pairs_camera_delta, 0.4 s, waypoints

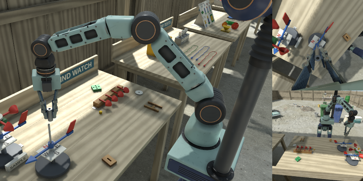R -340 88 1021, -10 85 52, 95 -7 30, 19. Base. Camera 919, 9 -85 -52

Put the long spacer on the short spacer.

position x=-7 y=+15 z=-2 rotation rx=+0.4 ry=-0.2 rz=+0.3 grip=-10 | base forward=+0 left=+0 turn_left=+0.0
